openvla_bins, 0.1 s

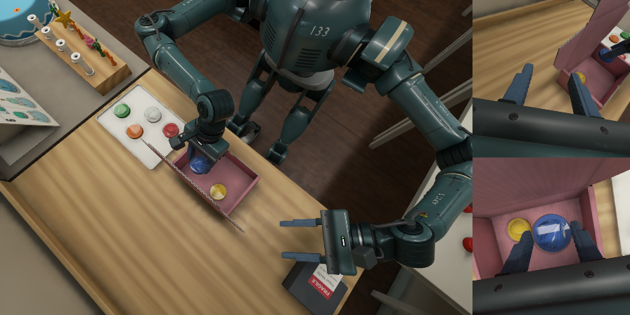R -104 14 599, -30 57 76, -76 -63 17, 52. L 107 171 447, -90 13 41, 1 -95 32, 50. Base. Camera 698, 3 -31 -95

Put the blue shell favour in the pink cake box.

125 134 137 128 128 128 108 128 128 128 128 128 128 115 128 128 128
